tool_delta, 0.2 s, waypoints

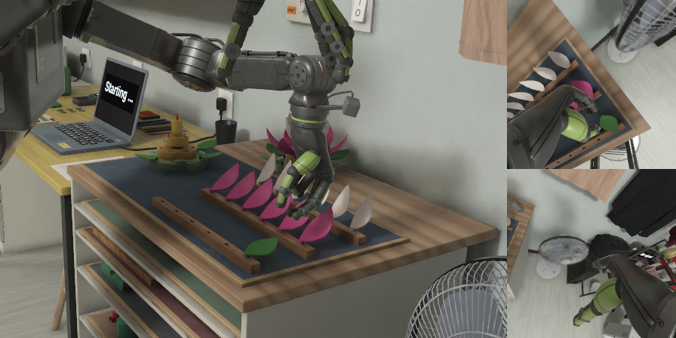R 33 107 710, 0 100 -1, 100 0 8, 96, tips 15 -12 123, 21 106 124, 4 106 125, -13 107 122, -28 104 102. L 74 392 1066, -54 77 -35, -64 -64 -42, 20, tips 15 -29 124, 23 -64 125, 7 -64 125, -10 -40 66, -21 -39 59. Base. Camera 493, 1 29 96, 100 -4 0

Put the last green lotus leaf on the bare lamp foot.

R500500500500500500500 L500499502500500500499t500501500i500500500m500500500r500500499l500500499 B500500500
